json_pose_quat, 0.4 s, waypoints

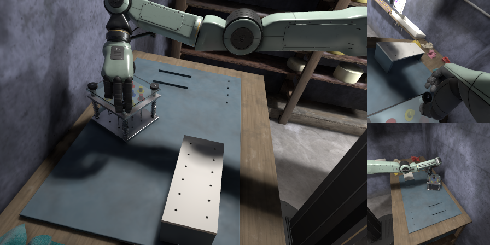R 764 115 1048, -2 7 -100, -26 96 7, 42, tips 20 26 149, 30 87 150, 8 87 150, -13 48 80. Base. Camera 547 664 1493, 5 -75 -66, -98 -17 12
{"arm": {"position": [0.764, 0.115, 1.048], "rotation": [0.004, 0.131, -0.991, -0.035], "gripper": 0.042, "thumb": [0.020, 0.026, 0.149], "index": [0.030, 0.087, 0.150], "middle": [0.008, 0.087, 0.150], "ring": [-0.013, 0.048, 0.080]}, "base": [0.000, 0.000, 0.000]}

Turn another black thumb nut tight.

{"arm": {"position": [0.764, 0.115, 1.049], "gripper": 0.034, "thumb": [0.020, 0.030, 0.149], "index": [0.030, 0.083, 0.150], "middle": [0.008, 0.082, 0.150], "ring": [-0.013, 0.048, 0.079]}}
